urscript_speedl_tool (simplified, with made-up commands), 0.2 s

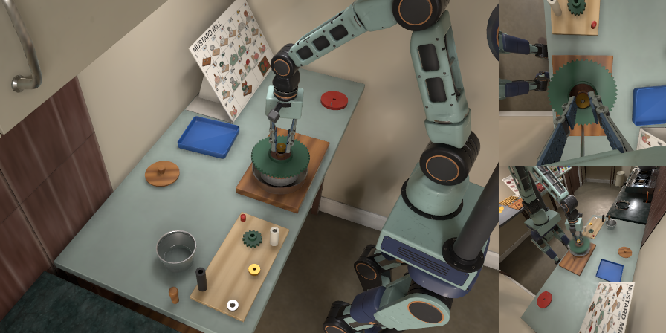R 93 918 986, -1 100 1, -99 -1 15, 28. Base. Camera 1070, 0 72 70, 100 0 0

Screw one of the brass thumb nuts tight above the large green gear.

speedl(in_tool([0.000, 0.000, 0.000, -0.02, 0.04, 2.11]), a=5)
rq_move(255)
set_base([0.000, 0.000, 0.00])
